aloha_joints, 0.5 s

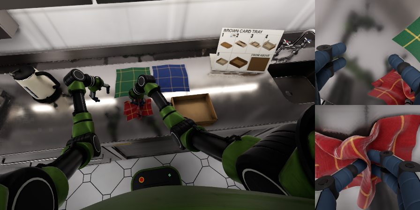R joints -22 24 67 37 -77 109, 577 46 45, -1 -2 -100, -2 -100 2, 0, tips 0 -8 145, 12 7 147, -12 8 147. L joints 11 23 78 36 -84 116, 640 266 103, -1 0 -100, 57 -82 0, 60, tips 0 39 146, 12 -38 147, -12 -38 147. Torso joints 785. Base. Camera 100 -8 873, 48 -7 -88, -15 -99 0
[0.197, 0.409, 1.357, 0.634, -1.468, 2.017, 0.48, 0.000, 0.039, 0.146, 0.012, -0.038, 0.147, -0.012, -0.038, 0.147, -0.382, 0.426, 1.166, 0.640, -1.340, 1.904, 0.00, 0.000, -0.008, 0.145, 0.012, 0.007, 0.147, -0.012, 0.008, 0.147, 0.785, 0.000, 0.000, 0.000]

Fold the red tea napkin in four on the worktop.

[0.197, 0.409, 1.356, 0.634, -1.467, 2.017, 0.48, 0.000, 0.039, 0.146, 0.012, -0.039, 0.147, -0.012, -0.038, 0.147, -0.389, 0.426, 1.347, 0.631, -1.488, 2.004, 0.00, 0.000, 0.022, 0.126, 0.012, -0.017, 0.133, -0.012, -0.017, 0.133, 0.785, 0.000, 0.000, 0.000]
